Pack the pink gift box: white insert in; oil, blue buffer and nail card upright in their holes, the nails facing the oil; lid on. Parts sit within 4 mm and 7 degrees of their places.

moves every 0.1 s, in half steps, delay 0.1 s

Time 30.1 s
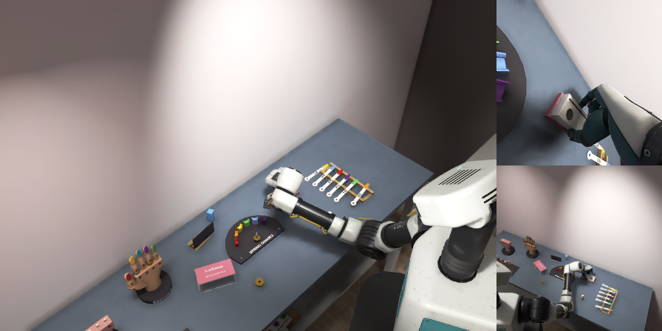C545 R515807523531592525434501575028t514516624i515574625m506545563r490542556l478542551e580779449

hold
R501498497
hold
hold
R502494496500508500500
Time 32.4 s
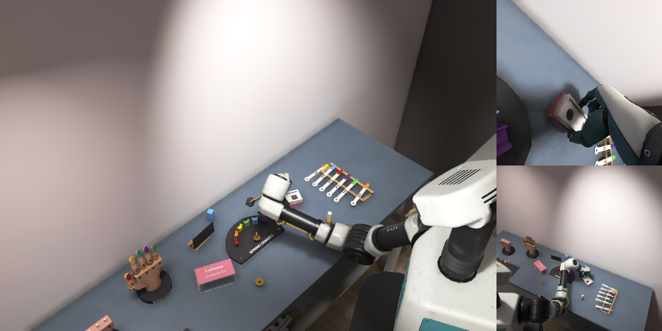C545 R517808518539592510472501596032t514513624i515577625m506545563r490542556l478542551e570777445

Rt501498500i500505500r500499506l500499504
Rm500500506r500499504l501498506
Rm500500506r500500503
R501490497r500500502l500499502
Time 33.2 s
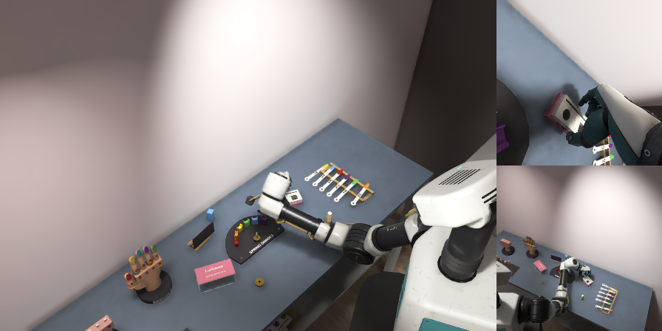C545 R517806518539592510473501596036t515511624i515582625m506543574r490540564l478539559e570777445

R528448484497518517500t500502500
R537460477496524522500t500501500i500498500
R541472474495528525500t500502499i500495499
R541482474496528527500t500508498i501490498m500500498r500500498l501500498
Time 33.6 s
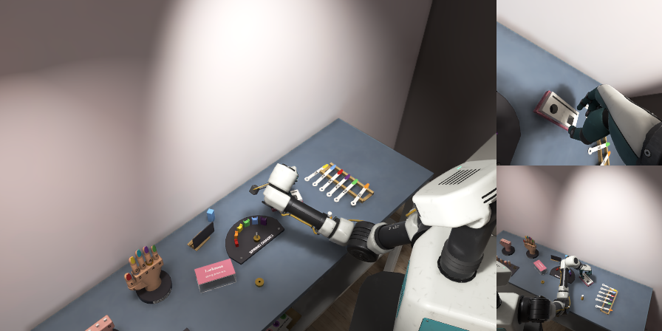C545 R521797515530595505483500599022t515521625i515572625m506543574r490540566l478540559e574778448

R541488474499528527500t500502500i500497500m500501500r500501500l501499500
R542492473499530527500t500499501i500504501m500500501r500500501
R544494472499530527500i499506501r500500501
R544496472502528528500l500500501
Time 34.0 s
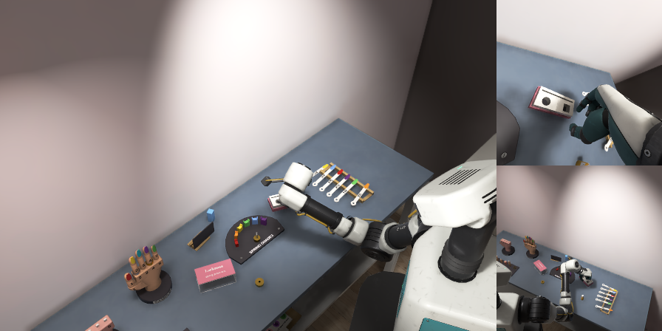C545 R529795510511599500503500600017t515524624i516568625m506544574r490540566l479539559e586780449

R544496472505528528500
R541498472505528525500
R541498472506528527500
R541498472506528527500
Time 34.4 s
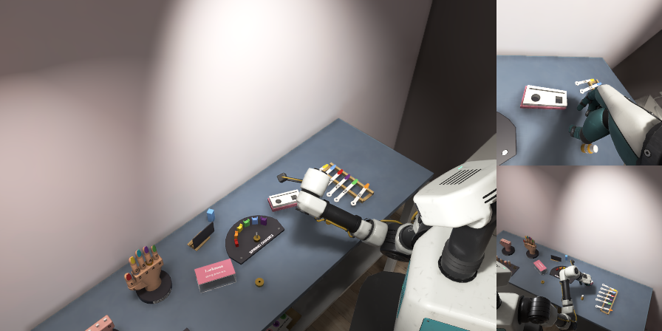C545 R537795505492600502522500597020t515522625i515571625m506543575r490540566l479539560e600782449

R543498471508528526500
R540498470510528525500
R540498470511528524500
R540498470514530524500
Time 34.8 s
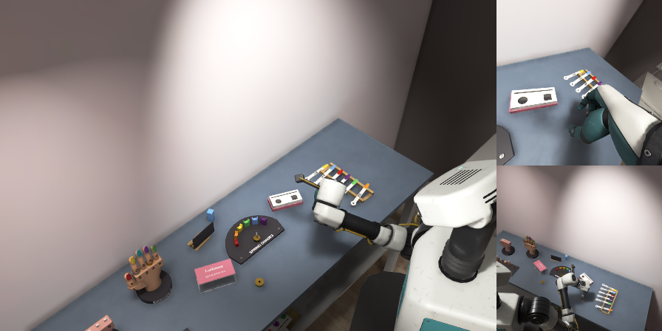C545 R544795500475596511541500591020t515522625i515571625m506543575r490540566l479539560e614783446

R539500468514530524500
R539500468516528523500
R536500471515526521500
R531500474514524517500
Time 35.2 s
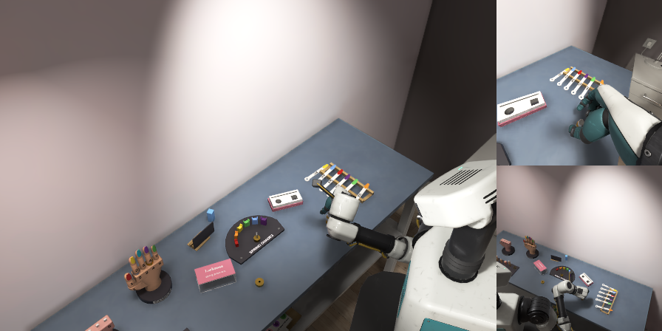C545 R552795495464589526558500581020t515522625i515571625m506543575r490540566l479539560e623784436

R524500479512520514500
R518498483510514510500
R512498489506508505500
R505498494504504502500
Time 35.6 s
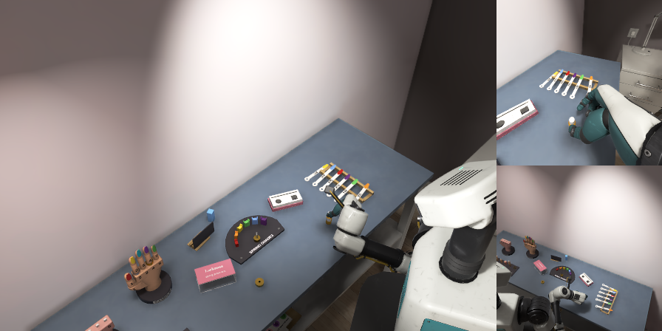C545 R557794491459583539569500572020t515522625i515571625m506543575r490540566l479539560e627786425

R501498497501502502500
hold
R499498498
hold
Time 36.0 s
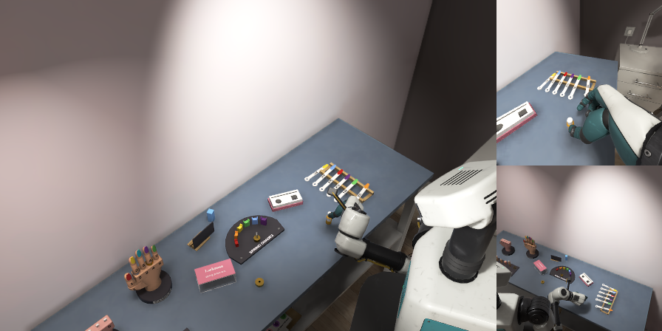C545 R558795491459581541570500571020t515522625i515571625m506543575r490540566l479539560e628786424

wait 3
R496498498
hold
R496498498
hold
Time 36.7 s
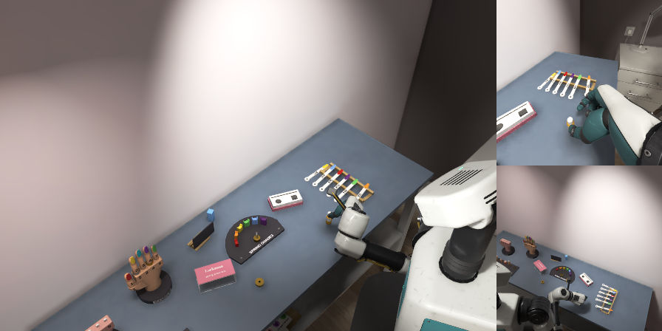C545 R558795491459581541570500571020t515522625i515571625m506543575r490540566l479539560e628786424

hold
R494500502
R490502507
R485510513
R483518514
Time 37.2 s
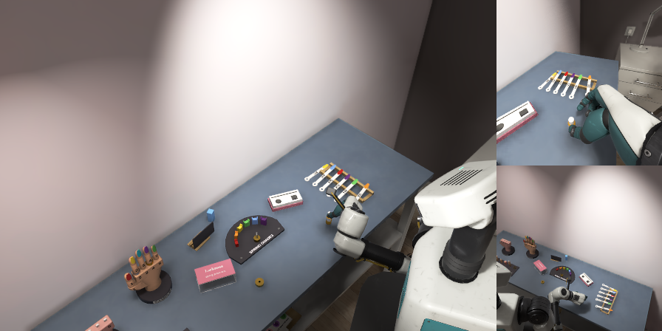C545 R557795491458581541570500571020t515522625i515571625m506543575r490540566l479539560e627786424

R485526510
R492530506
R497534499
R499534498t500507500i500495500
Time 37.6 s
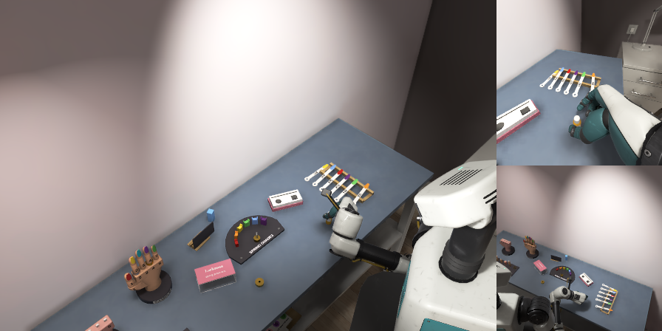C545 R555800494459581541570500571020t515522625i515571625m506543575r490540566l479539560e625786425

R499526498
R499516498i500495500
R499508498t500505500i500495500
Rt500504500i500495500
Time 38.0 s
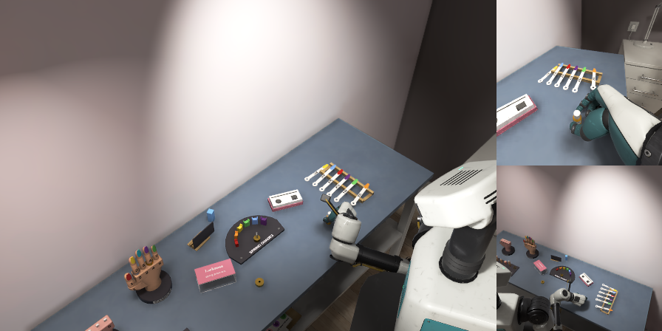C545 R555806494459581541570500571011t515529625i515567625m506543574r490540566l479539560e626786423

R499498498t499504500i500495500
hold
Rt500507498i501494498m500500499l500500499
Rt501513496i502488496m500500497r500500497l500500498
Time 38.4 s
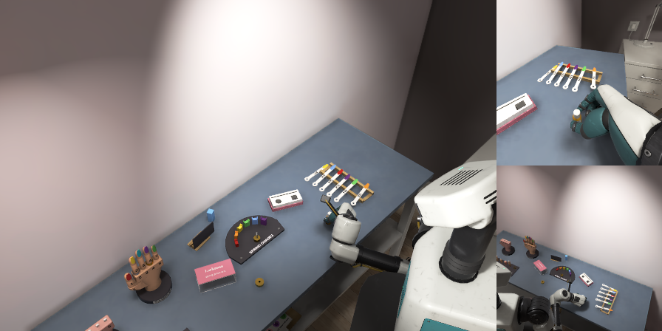C545 R555806494459581541570500571007t515531625i515563626m506543574r490540566l479539560e626786422

Rt502518494i503483494l501500497
Rm500500497r500500497
Rt502517494i503483494m500500497r500500497l501501497
R499492498m500500497r500500497
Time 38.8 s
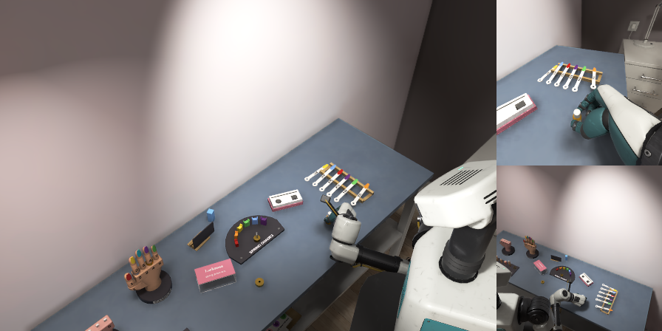C545 R555807494459581541570500571005t515533624i516562625m506544571r490540563l479539557e626786422

R499484498m500500497r500500497l500500498
R491470501499500498500m500500497r500500497l500500498
R480454506498498497500
R456448518494496492500m500500497r500501497l500501498
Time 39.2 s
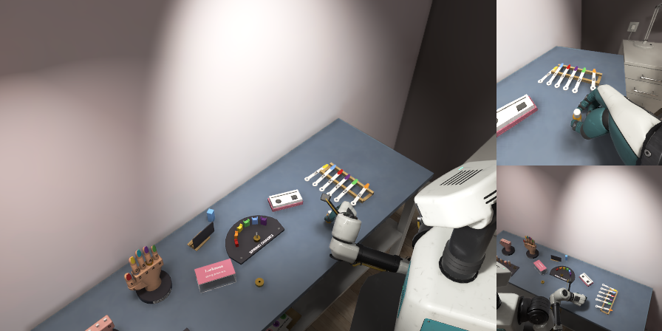C545 R554804494459582541570500571005t515534624i516562625m506544568r490540560l479539554e625787423

R429454532489492488500
R406468543486490483500m500500497l500501498
R393482549485488481500
R390490549484488480500m500501498r499501499l500501499
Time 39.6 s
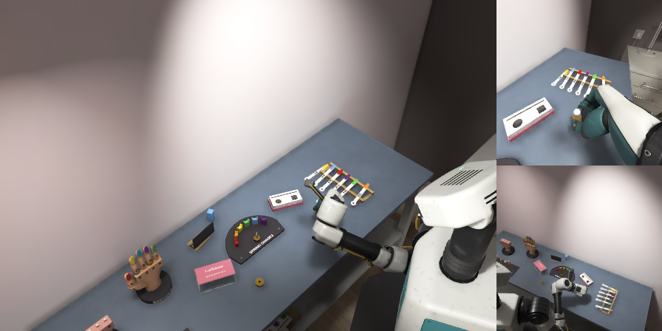C545 R542796500463587533567500574005t515534624i516563625m507544565r490541557l479541552e608788432

R392494545484488480500
R406494540486488483500
R422494534488490486500t503516495r500502499
R442496525493492490500
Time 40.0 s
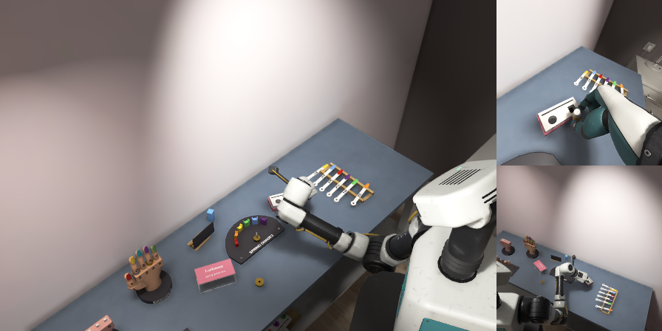C545 R522796509474594520561500580005t515534624i516563625m507545563r490542556l478541551e581783440

R463496513495496493500
R480496506498498497500
hold
hold
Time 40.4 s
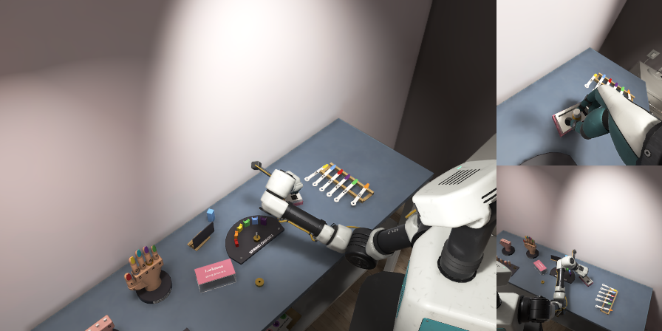C545 R513796513479596515558500582005t516533624i516562625m507545563r490543556l478542551e571779443

hold
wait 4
R503494498
hold
hold
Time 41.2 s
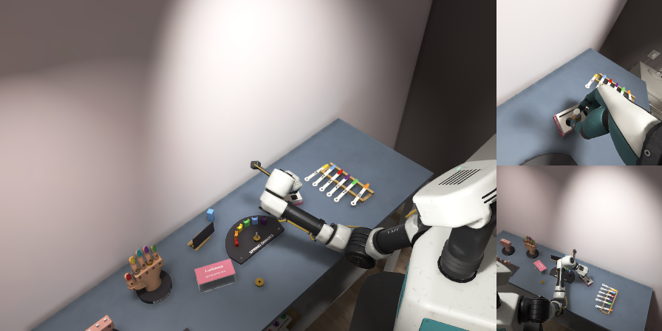C545 R513795513478596515558500582005t516533624i516562625m507545563r490543556l478542551e571779443

hold
R499498498
R497502499
R494504502
R493504505503498501500
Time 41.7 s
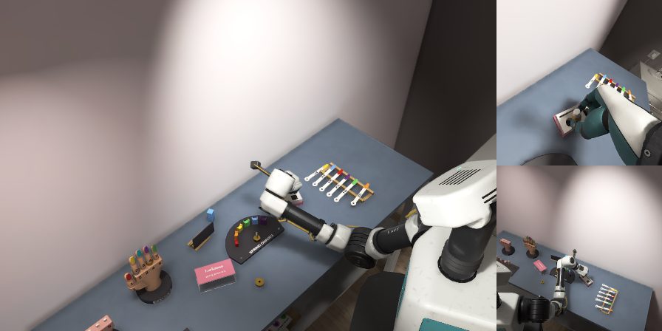C545 R512796513478596515558500582005t516533624i516562625m507545563r490543556l478542551e571779443

R493504505
R493504505
R494504502
R497502499
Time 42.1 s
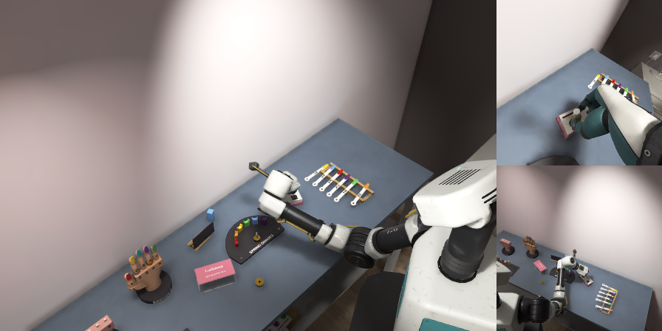C545 R511798514478596516557499582005t516533624i516562625m507545563r490543556l478542551e570778443

R499504498
R502504499
R500504500
R497502499
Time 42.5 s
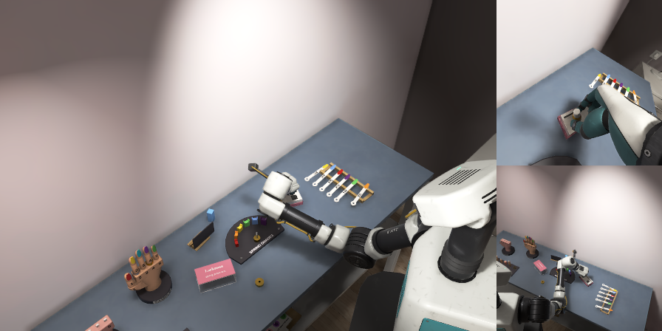C545 R511799515478596516557499582005t516533624i516562625m507545563r490543556l478542551e570778442

R496500501502500503500
R499500498507500510500
R505500497514500517500
R512502492520500525500
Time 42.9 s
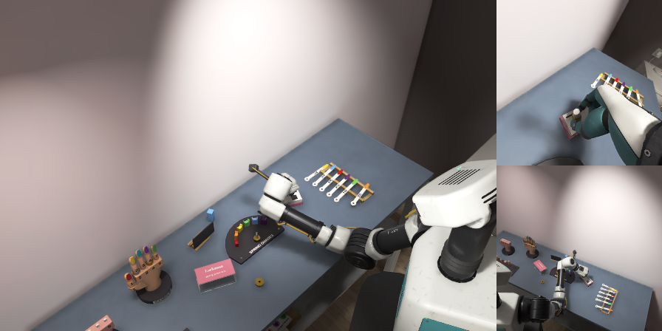C545 R510800515474595519557499582005t516533624i516562625m507545563r490543556l478542551e571779442

R514504488522500531500
R514506488520500530500
R512506489518500526500
R507508493511500516500
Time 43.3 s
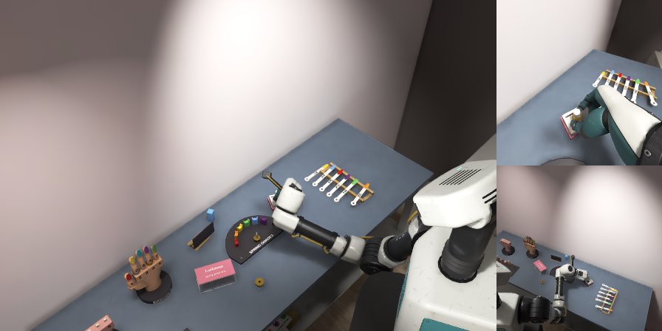C545 R511801514457585531557499582005t516533624i516562625m507545563r490543556l478542551e581784438

R504510495
R501508497501500502500
R502510496
R503508498
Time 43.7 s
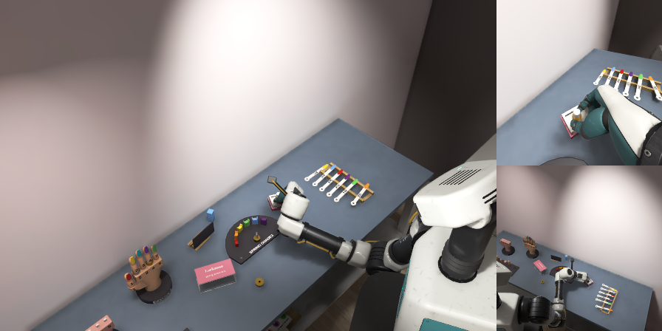C545 R512803514453581534557499582005t516533624i516562625m507545563r490543556l478542551e586786435

hold
hold
R501496497
hold
hold
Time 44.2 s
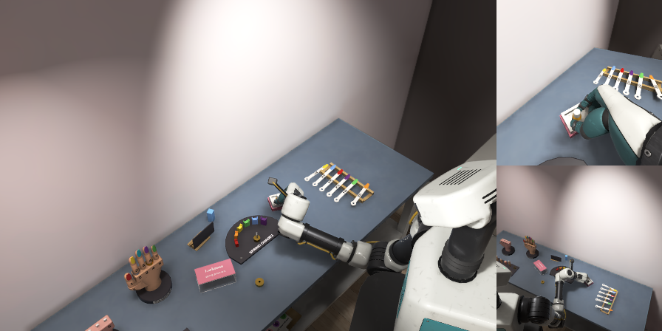C545 R512805514453581534557499582005t516533624i516562625m507545563r490543556l478542551e587786435

Rt501510497i501489497
Rt500502500i500498500
R501494497t500498500i500502500
Rt500496500i500503500
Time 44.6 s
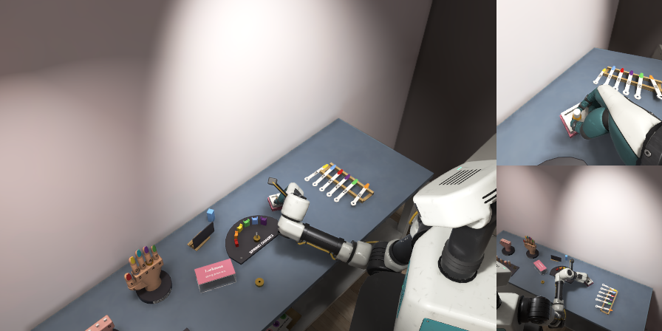C545 R512805514453581534557499582006t516533625i516563626m507545563r490543556l478542551e587786435

Rt500492500i500507500m500500502r500499501l500499501
Rt500492500m500499506r500499502l501498503
Rt499495500i499503500r500498506l501498505
Rm500500506r500499504
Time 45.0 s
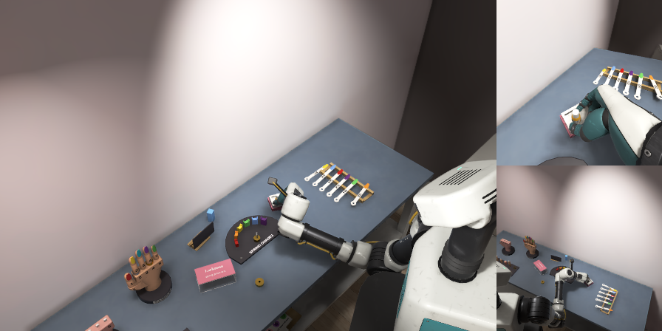C545 R512804514453581534557499582016t516526625i516569626m507544565r490542557l478540552e586786435

Rm500500506r500497504
R503492498m500500502r500499505l500500502
R503484498m500500502
R501472497m500500502l500500502
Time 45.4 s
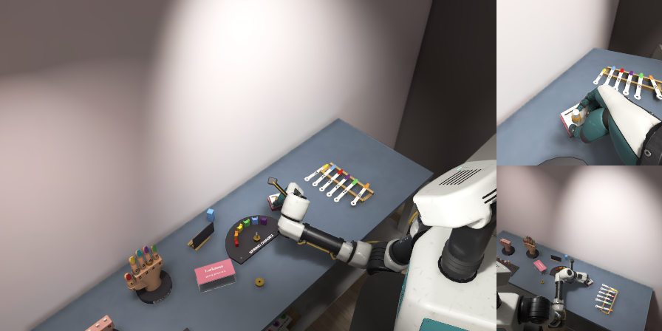C545 R512804513453581534557499582018t515524625i515570626m507544572r490540563l479539556e587786435

R495458496l500500502
R478450493500496500500t500499500i500501500r500500501
R453454484499492498500l500500502
R425464476499488498500
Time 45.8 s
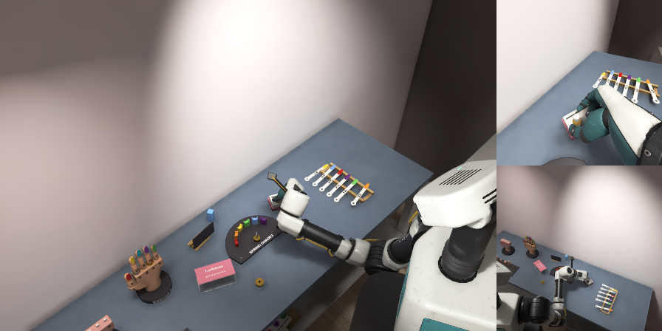C545 R511798513453581534557499582018t515524625i515570626m507543574r490540566l478539559e584785436

R406478470498486497500t500499500
R398488468498486497500
R397494467498486497500
R398496468498484497500
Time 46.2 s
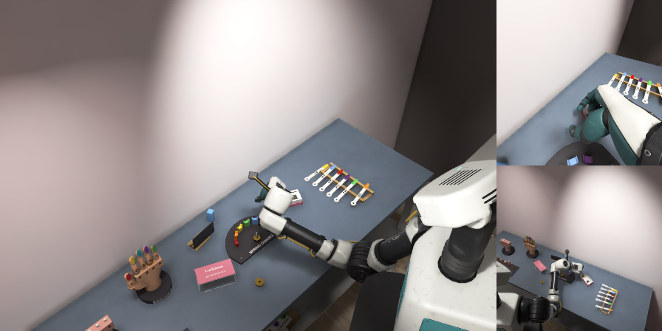C545 R494793508451583528549499587020t515523625i515571626m507544574r490540566l478539560e569781432

R398494468499484498500
R401496469499484498500
R409498470499486498500
R421500474499488498500
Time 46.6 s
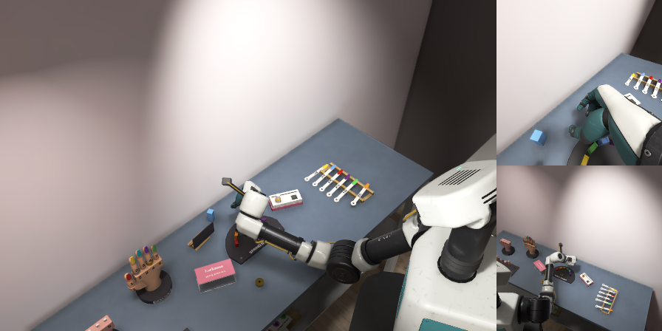C545 R473793502451584522540499592020t515522625i515571626m507544574r490540566l478539560e554774428

R436502478499490498500
R455504485
R473506489498496501500
R487504495
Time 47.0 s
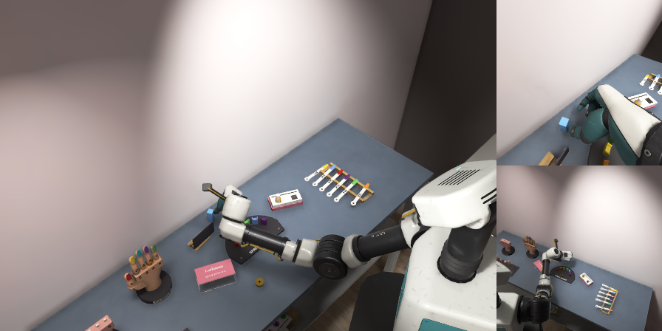C545 R460794498451585518534499594020t515522625i515571626m507544574r490540566l478539560e545767428

R495502496500498500500
hold
hold
hold
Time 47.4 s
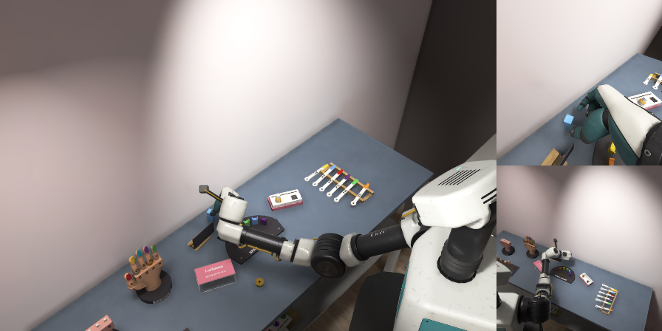C545 R458796497450585517532500595020t515522625i515571626m507544574r490540566l478539560e544766428

hold
R496498501
R489500502
R482508505500502500500
R479516505
R485526503
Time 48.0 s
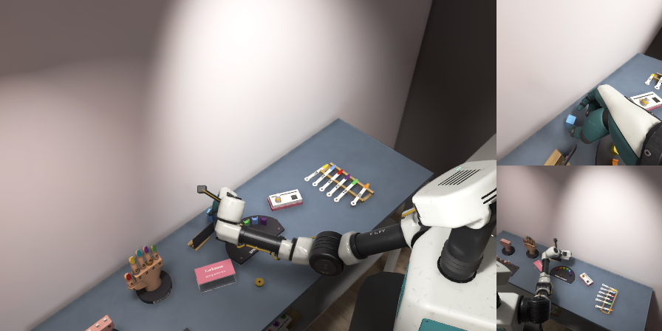C545 R455797498451585517533500594020t515522625i515571626m507544574r490540566l478539560e542763429

R493530500t500506500i500493500
R501526497
R502516499t500506500i500493500
R502508499t500505500i501493500
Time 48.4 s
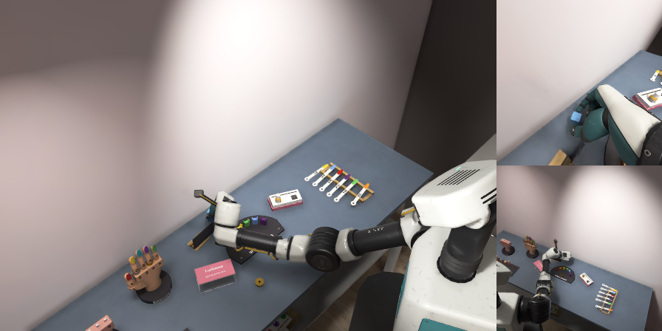C545 R453803499451585517533500594013t515526625i515566626m507544574r490540566l478539560e540761430

Rt500505500i501493500
Rt500505500i501493500
R502496496t500505498i501494498r500500499l501500499
Rt501510497i502489496m500500497r500500497l501500497
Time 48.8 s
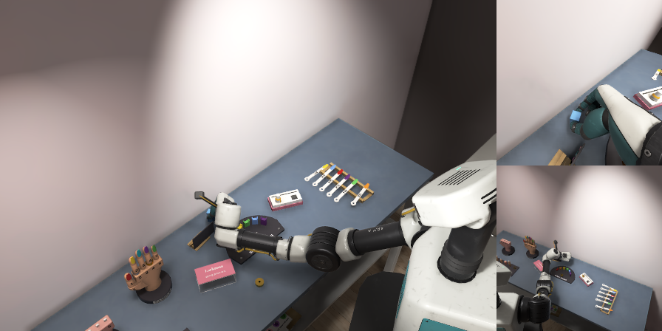C545 R453804499451585517533500594008t515530625i515561627m507544574r490540566l478539560e540761430

Rt501515495i502485494
Rm500500497r500500497l501500497
Rt501517495i502485495m500500497r500500497l501500497
Rm500500497r500500497
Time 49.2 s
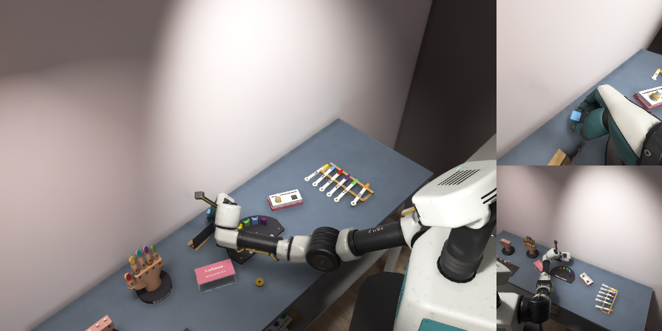C545 R453804499451585517533500594007t515530624i516560626m507544571r490540563l479539557e540761430

R501490497t502516496m500500497r500500497l500500498
R501484497m500500497r500500497l500500498
R502468499
R504450499m500500497r500501498l500501498
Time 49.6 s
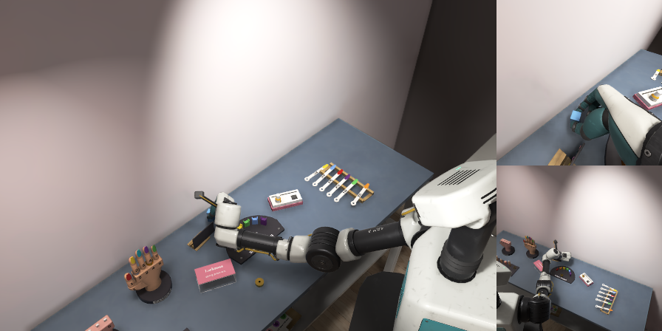C545 R453803499451585517533500594006t515531625i515560626m507544567r491540559l479539554e540761430

R517430503500496500500
R535416508496492498500m500500497
R559420518492488496500m500501498r499501499l500501499
R583438525491482494500
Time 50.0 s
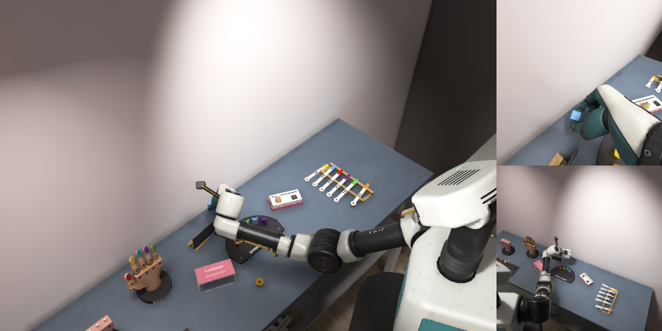C545 R456792500451586515531501595006t515531625i515560626m507544565r491540558l479540552e542763430

R602464532490476492500
R610482536487474492500m500500499r500501499l500501499
R613490537487474492500
R611494535489474491500
